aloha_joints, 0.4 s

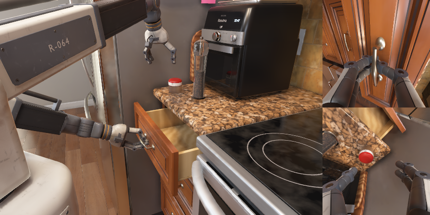R joints -3 101 237 -1 -75 -87, 803 -135 356, 44 0 -90, 0 100 0, 87, tips 0 -53 146, 12 51 147, -12 52 147. L joints -16 56 124 99 -32 64, 625 -133 58, 57 -72 -40, 25 -32 92, 0, tips 0 0 143, 12 -3 145, -12 -2 145. Torso joints 658. Camera -44 -498 527, 84 37 -39, 39 -92 -1
[-0.284, 0.985, 0.124, 1.722, -0.566, 1.113, 0.00, 0.000, 0.000, 0.143, 0.012, -0.003, 0.145, -0.012, -0.002, 0.145, -0.055, 1.754, 0.237, -0.026, -1.302, -1.517, 0.69, 0.000, -0.053, 0.146, 0.012, 0.051, 0.147, -0.012, 0.052, 0.147, 0.658]

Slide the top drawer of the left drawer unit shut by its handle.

[-0.395, 1.005, 0.192, 2.118, -0.465, 0.848, 0.00, 0.000, -0.018, 0.131, 0.012, 0.013, 0.137, -0.012, 0.013, 0.136, -0.054, 1.754, 0.237, -0.025, -1.302, -1.518, 0.70, 0.000, -0.053, 0.145, 0.012, 0.052, 0.147, -0.012, 0.052, 0.147, 0.658]
